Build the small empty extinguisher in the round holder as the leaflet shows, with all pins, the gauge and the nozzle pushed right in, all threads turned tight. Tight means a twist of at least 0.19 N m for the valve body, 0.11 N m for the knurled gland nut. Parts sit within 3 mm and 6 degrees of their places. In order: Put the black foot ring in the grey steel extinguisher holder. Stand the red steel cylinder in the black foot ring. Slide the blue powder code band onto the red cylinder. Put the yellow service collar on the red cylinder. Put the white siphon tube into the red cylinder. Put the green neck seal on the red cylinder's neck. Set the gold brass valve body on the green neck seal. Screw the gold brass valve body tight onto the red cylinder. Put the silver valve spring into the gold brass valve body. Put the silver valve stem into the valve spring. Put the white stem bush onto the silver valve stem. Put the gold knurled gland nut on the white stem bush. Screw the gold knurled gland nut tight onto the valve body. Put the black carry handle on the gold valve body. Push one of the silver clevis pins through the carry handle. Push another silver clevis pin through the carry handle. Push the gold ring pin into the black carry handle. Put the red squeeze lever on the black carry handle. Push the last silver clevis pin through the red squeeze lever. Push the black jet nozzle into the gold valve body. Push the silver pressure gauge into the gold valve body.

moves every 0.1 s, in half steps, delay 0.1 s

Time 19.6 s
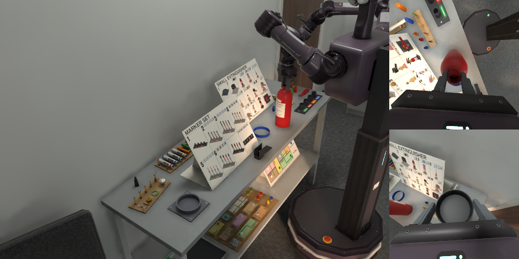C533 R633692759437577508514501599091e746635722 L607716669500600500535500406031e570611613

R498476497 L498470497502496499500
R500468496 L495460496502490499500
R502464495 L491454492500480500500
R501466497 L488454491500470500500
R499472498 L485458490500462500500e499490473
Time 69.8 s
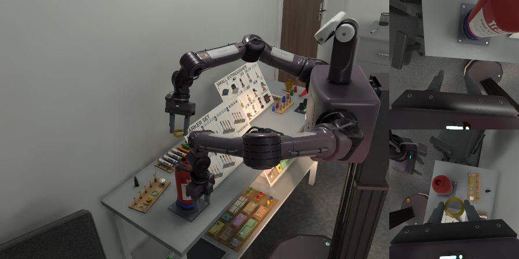C533 R472696533486594469408500539049e550630588 L491738482501600500563500578050e535637430

R515542420
R512536436
R510526460
R507514480
R507506492
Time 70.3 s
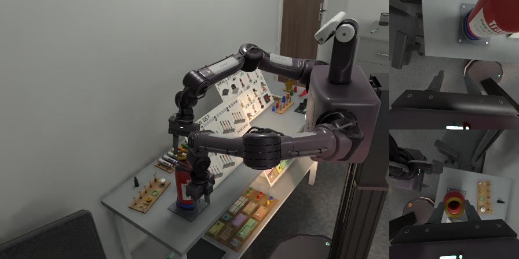C533 R475705515486594469408500540049e547635581 L491738481501600500563499578050e535637430

R505500497
hold
hold
hold
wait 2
R506500506
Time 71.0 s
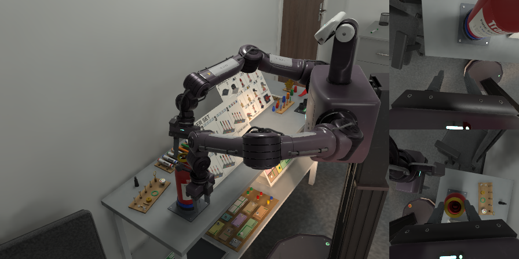C533 R475706514486594469408500540049e547635580 L491738482501600500563499578050e535637430

hold
R505500504
hold
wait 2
R502502503
R502504503498500501500
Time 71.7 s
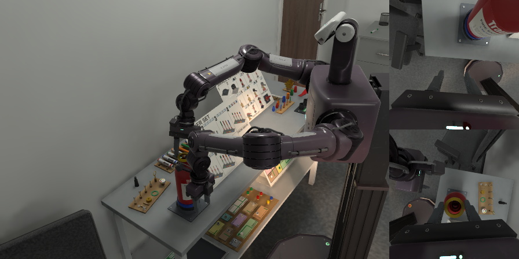C533 R475706515486594469408500540049e547635581 L491738482501600500563499578050e535637430

R502506503
R502508503498500501500
R501508502498500501500
R503506501
R505506502
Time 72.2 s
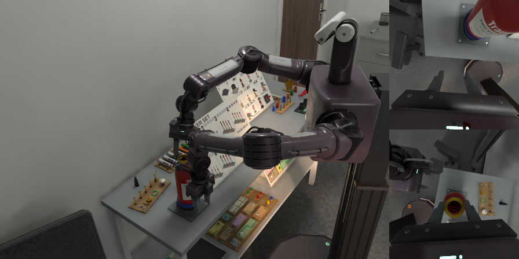C533 R475708515486593467408500540049e546637582 L491738482501600500563499578050e535637430

R505506502
hold
R504502502
hold
hold
